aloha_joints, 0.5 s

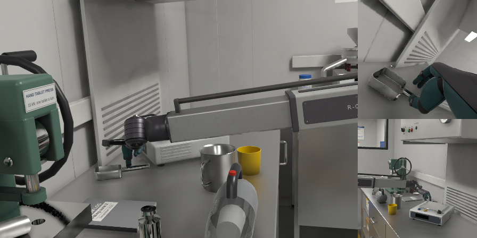R joints 39 84 303 -59 -68 90, 622 -663 908, -5 -38 -92, -35 -86 37, 27, tips 15 27 122, 24 68 123, 6 68 123, -9 31 78, -18 32 70. Torso joints 637. Camera 1062 494 1315, -48 -85 -22, -86 50 -6
[0.674, 1.459, 0.303, -1.037, -1.188, 1.578, 0.29, 0.015, 0.027, 0.122, 0.024, 0.068, 0.123, 0.006, 0.068, 0.123, -0.009, 0.031, 0.078, -0.018, 0.032, 0.070, 0.637]

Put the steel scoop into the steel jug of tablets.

[0.688, 1.420, 0.310, -1.050, -1.156, 1.608, 0.29, 0.015, 0.027, 0.123, 0.024, 0.069, 0.123, 0.006, 0.068, 0.123, -0.009, 0.031, 0.077, -0.018, 0.033, 0.071, 0.637]
